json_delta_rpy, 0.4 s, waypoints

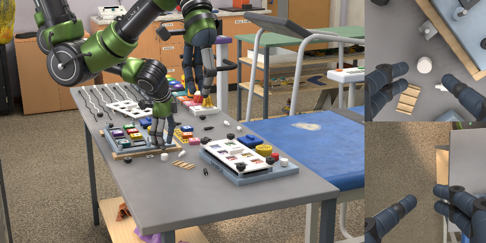R 378 -548 1151, 0 0 -100, -4 100 0, 20, tips 0 -19 145, 12 18 147, -12 18 147. L 435 -45 858, -3 -2 -100, 70 71 -4, 41, tips 0 29 146, 12 -29 147, -12 -29 146. Base. Camera 48 -1457 1387, 29 91 -30, 95 -31 -3

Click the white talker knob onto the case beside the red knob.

{"right": {"position": {"x": -0.3, "y": 0.5, "z": 0.3}, "thumb": {"thumb_x": 0.0, "thumb_y": 0.2, "thumb_z": 0.2}, "index": {"index_x": 0.0, "index_y": 0.0, "index_z": -0.1}, "middle": {"middle_x": 0.0, "middle_y": -0.3, "middle_z": 0.1}}, "left": {"position": {"x": -0.2, "y": 1.1, "z": -4.2}, "rotation": {"roll": -0.2, "pitch": -0.1, "yaw": 0.1}, "thumb": {"thumb_x": 0.0, "thumb_y": -0.5, "thumb_z": 0.0}, "index": {"index_x": 0.0, "index_y": 1.4, "index_z": 0.0}, "middle": {"middle_x": 0.0, "middle_y": 1.4, "middle_z": 0.0}}, "base": {"forward": 0.1, "left": -0.1, "turn_left": 0.0}}
